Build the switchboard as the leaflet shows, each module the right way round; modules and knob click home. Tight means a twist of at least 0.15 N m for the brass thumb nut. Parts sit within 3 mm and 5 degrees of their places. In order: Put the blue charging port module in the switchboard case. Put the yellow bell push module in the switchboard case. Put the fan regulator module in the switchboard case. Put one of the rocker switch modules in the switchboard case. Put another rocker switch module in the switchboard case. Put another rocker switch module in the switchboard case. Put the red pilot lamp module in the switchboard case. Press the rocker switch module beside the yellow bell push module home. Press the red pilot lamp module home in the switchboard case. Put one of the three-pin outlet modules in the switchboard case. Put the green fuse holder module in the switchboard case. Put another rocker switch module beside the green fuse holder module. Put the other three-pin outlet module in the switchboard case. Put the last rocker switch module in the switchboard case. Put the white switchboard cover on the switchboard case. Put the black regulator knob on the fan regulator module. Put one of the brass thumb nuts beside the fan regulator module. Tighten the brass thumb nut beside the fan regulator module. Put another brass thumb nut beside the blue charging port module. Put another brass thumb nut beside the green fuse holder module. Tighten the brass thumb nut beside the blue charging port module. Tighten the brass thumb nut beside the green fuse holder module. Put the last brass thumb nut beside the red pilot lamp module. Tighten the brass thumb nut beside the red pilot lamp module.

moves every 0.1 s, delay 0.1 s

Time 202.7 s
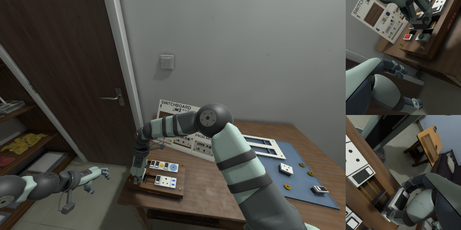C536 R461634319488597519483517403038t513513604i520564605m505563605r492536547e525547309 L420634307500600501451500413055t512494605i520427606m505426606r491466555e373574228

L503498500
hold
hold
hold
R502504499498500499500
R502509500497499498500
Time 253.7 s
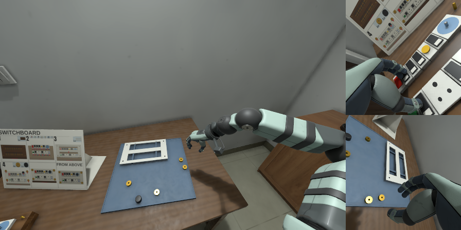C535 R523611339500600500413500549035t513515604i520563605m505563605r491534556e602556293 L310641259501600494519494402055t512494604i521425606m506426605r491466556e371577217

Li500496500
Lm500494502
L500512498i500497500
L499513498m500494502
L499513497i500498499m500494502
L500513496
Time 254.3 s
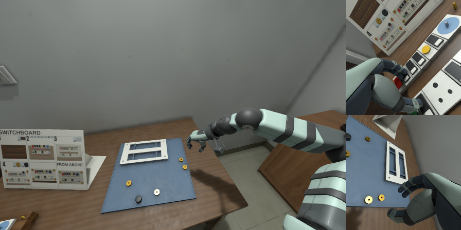C535 R523611339499600500413500549035t513515604i520563605m505563605r491534556e602556293 L310641259501600494519494402055t512494604i521425606m506427605r491466556e371577217

L501512495
L502512496i500498500
L502512497i500499500
L501512497i500500501
Li500501500
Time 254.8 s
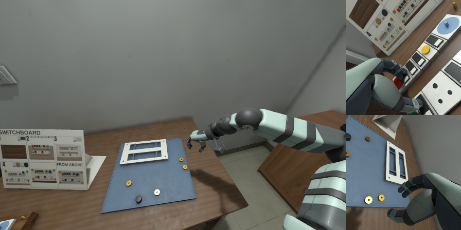C535 R524611339500600500413500549035t513515604i520563605m505563605r491534556e602556293 L310641259501600493519493402055t512494604i520425605m505428605r491466556e371577216

L500512496
Li500501500
L500512495
Li500501501m501492503
Li500502501
L500508495m501491503
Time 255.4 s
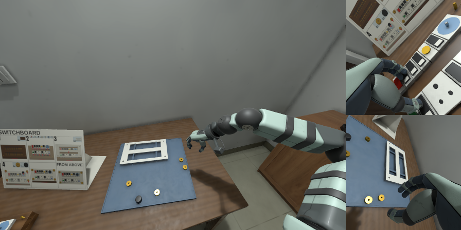C535 R524611339500600500413500549035t513515604i520563605m505563605r491534556e602556293 L310641259501600494519493402054t512494604i520426606m505428605r491466556e371577216

L500499495
L501490496
L501482498i500500499
L502480499m499502499
L503487499m499505498
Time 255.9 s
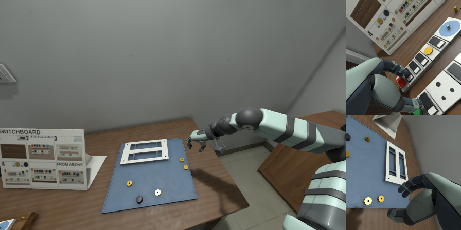C536 R524610339500600500413500549035t513515604i520563605m505563605r491534556e604556292 L311635258502599490519490402057t512494604i520428605m506420608r491466556e373574219

Lm499506498
Lm500505498
hold
hold
hold
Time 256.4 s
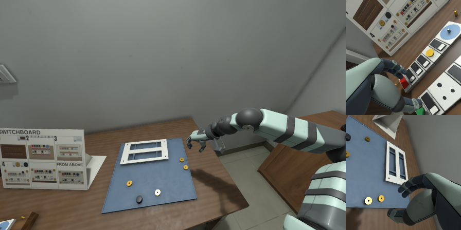C536 R524611339500600500413500549035t513515604i520563605m505563605r491534556e604556292 L311634258502599490519489402054t512494604i520427605m505427605r491466556e373573220

L502499499
hold
hold
L501499499
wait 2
Lt500502501i499498501m500503499
Lt500506501i497493501m499515493
Lt500510500i495490500m499532476
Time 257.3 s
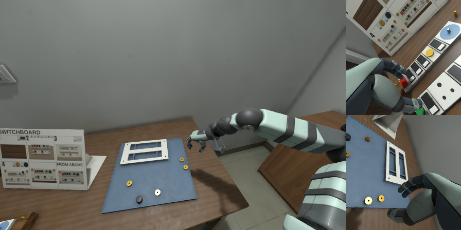C536 R524611339500600500413500549035t513515604i520563605m505563605r491534556e604556292 L311634257502599490519489402055t512495605i520426606m505429604r491466556e373573220

Lt501511499i495487498m500532463
Lt500511498i495491498
Lt500508498i497494498m501507482
Lt500505499m500503493
Lm500500495
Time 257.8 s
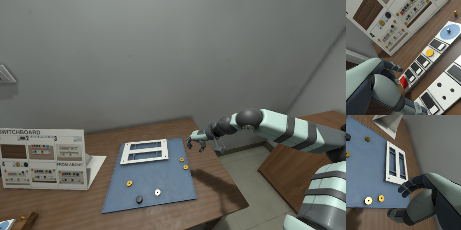C536 R524611339500600500413500549035t513515604i520563605m505563605r491534556e604556292 L311634257502599490519489402059t513509603i513412604m505463567r491466556e373573220

Li500499500
hold
hold
hold
L517499507500502500500t500498501i500508502
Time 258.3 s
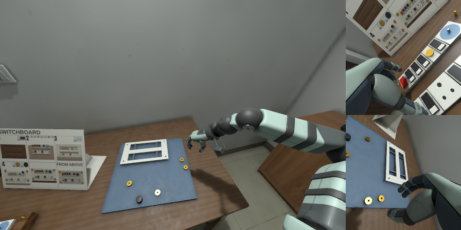C536 R524611339500600500413500549035t513515604i520563605m505563605r491534556e604556292 L311634257502599490519489402061t513511603i513411604m505463563r491466556e373573220

L532497514501505500500t500494501i500511497
L543493519501506501500t500492500i500514493
L548493524501505501500t500490496i500511488
L554494529501505500500t500490493i500510489
L558495532501504500500t500493494i500503494
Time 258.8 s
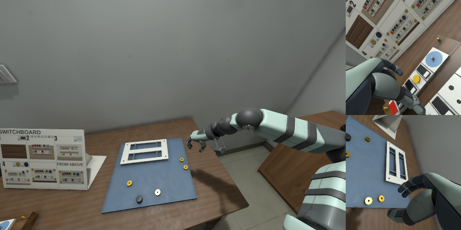C535 R524611339500600500413500549035t513515604i520563605m505563605r491534556e604556292 L332632269501600491511491401039t512498602i513429594m505463563r491466556e374581202

L560496533501503500500i500504497
L560497534i500503499
L559497534502501499500t499500488
L559497534t500495491
L559498534502500500500t500496494
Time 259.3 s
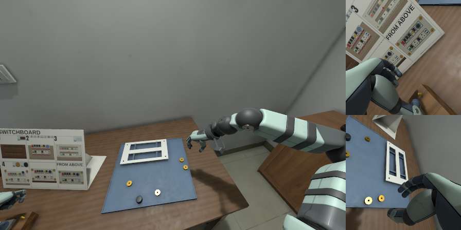C535 R524611339500600500413500549035t513515604i520563605m505563605r491534556e604556292 L363631287500600492508492401032t513493594i513434591m505463563r491466556e374582202

L558498534502500500500t500496496
L558497534t500496498
L557498533502500499500t500498500i500503500m500500499r500500499
L557498535t500500499i500500501m500500499e501477546
L556499538t500499500i500500501e506477556
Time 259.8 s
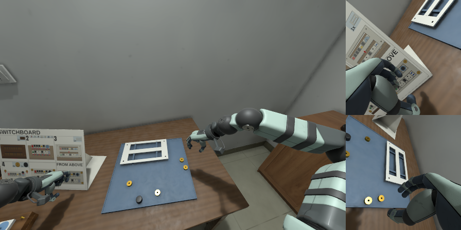C536 R524611339500600500413500549035t513515604i520563605m505563605r491534556e603556292 L392630305500600495508495400026t513489591i513436591m505463562r491466555e373570220

L553500541501500500500i500499500m500500501
L550500543502499500500m500500501r500500501
L549501544
L548502545502499500500
L547502546502499500500e536494559
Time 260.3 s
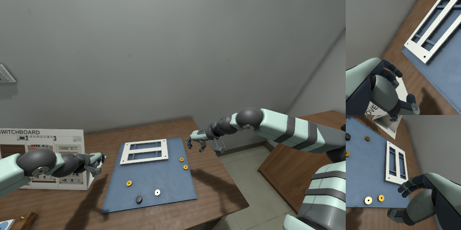C536 R524610338500600500413500549035t513515604i520563605m505563605r491534556e603556291 L419631328500600496510496401026t513487591i513435591m505463563r491466556e383559252

L547502546502499500500e540499555
L548502546502499500500e545502552
L547502546502499500500e549505548
L546505545502499500500
L546509545502499500500
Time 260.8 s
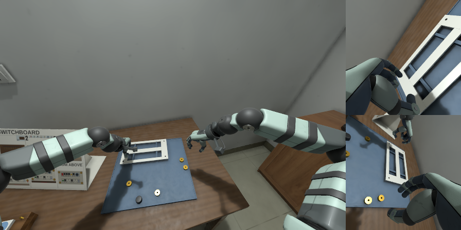C536 R524610338500600500413500549035t513515604i520563605m505563605r491534556e603556291 L443633353500600499512499401026t513487591i513435591m505463563r491466556e407560278

L537517536
L524526523
L509524510501499500500
L501511502
L499501499501500500500
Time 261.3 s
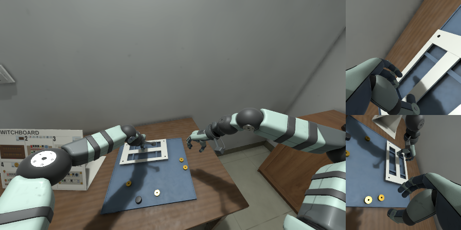C536 R524610338500600500413500549035t513515604i520563605m505563605r491534556e603556291 L454643365500600500513500401026t513487591i513435591m505463563r491466556e421568287

hold
hold
hold
hold
L497499498
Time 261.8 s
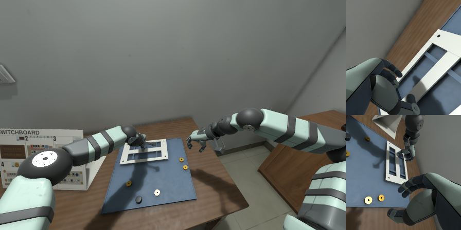C536 R524610338500600500413500549035t513515604i520563605m505563605r491534556e603556291 L454643365500600500513500401026t513487591i513435591m505463563r491466556e421568287

hold
hold
hold
L500512498
L500524497
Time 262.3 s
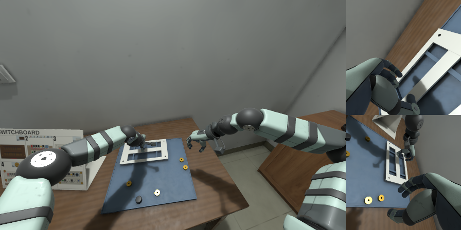C536 R524610338500600500413500549035t513515604i520563605m505563605r491534556e603556291 L454644365500600500513500401026t513487591i513435591m505463563r491466556e421568287

L499530497
L499525498
L499516498
hold
hold
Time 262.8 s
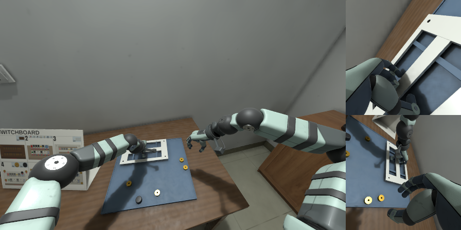C536 R524610338500600500413500549035t513515604i520563605m505563605r491534556e603556291 L454655364500600500513500401026t513487591i513435591m505463563r491466556e422574288

Lt500498500i500502500
Lt501495500i501505500
hold
Li501505500
Li500505500
Lt500499500i500505500
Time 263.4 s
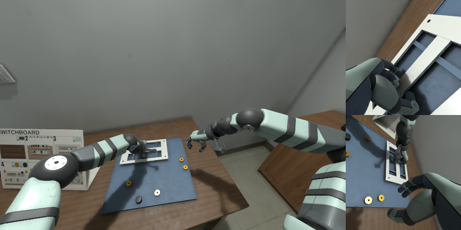C536 R524610338500600500413500549035t513515604i520563605m505563605r491534556e603556291 L454655364500600500513500401018t514483591i514440592m505463563r491466556e422574288

Lt500498500i499500500
Lt501496500i500498500
Lt501496500
Lt500499500i500501500
Lt500497498i501506498m500500499r500500499
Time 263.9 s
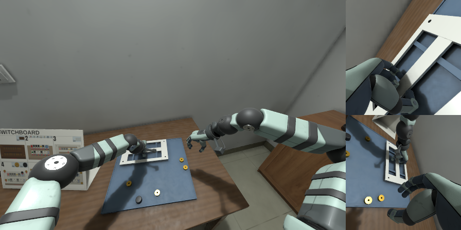C536 R524610338500600500413500549035t513515604i520563605m505563605r491534556e603556291 L454655364500600500513500401015t514479591i514440592m505463563r491466556e422574288

Lt500493497i501511496m500500497r500500497
Lt501489496i502513495
Li502511496m500500497
Lt501488496i502511496m500500497r500500498
Lr500500498
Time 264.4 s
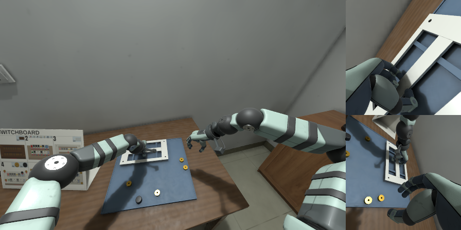C536 R524610338500600500413500549035t513515604i520563605m505563605r491534556e603556291 L454655364500600500513500401012t514478590i515444591m505463559r491466553e422574288

Lm500500497r500500498
Li502512495r500500498
hold
L500496499m500500498r500499498
L500482499e498495499
L500465497
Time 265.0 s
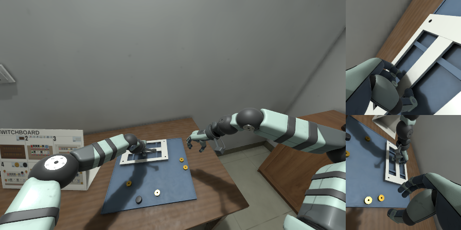C536 R524610338500600500413500549035t513515604i520563605m505563605r491534556e603556291 L454653364500600500513500401012t514478590i514444592m505463555r491465549e421573288

L499450490m500499498r500499498
L500445479
L500450464500499500500
L500460450
L500471442499498501500
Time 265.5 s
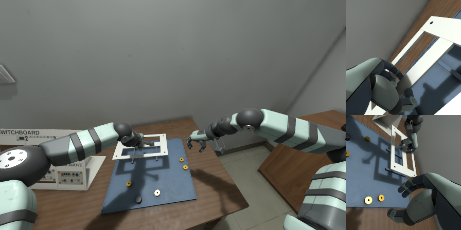C536 R524611338500600500413500549035t513515604i520563605m505563605r491534556e603556291 L454629350500600501513501401012t514478590i514444592m505462553r491464547e413556280

L499479439
L493483438500498501500e483474476
L484485440500497501500e484468470
L469490445499496501500e477476465
L457495453498496501500e470484459
